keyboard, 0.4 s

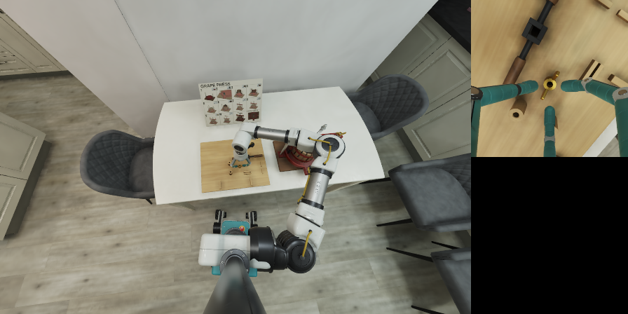R 25 941 352, 0 100 0, 11 0 -99, 35, tips 0 -24 200, 21 12 199, -21 12 200. Base. Camera 1770, 0 92 39, 100 0 0

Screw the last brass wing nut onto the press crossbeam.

> f35
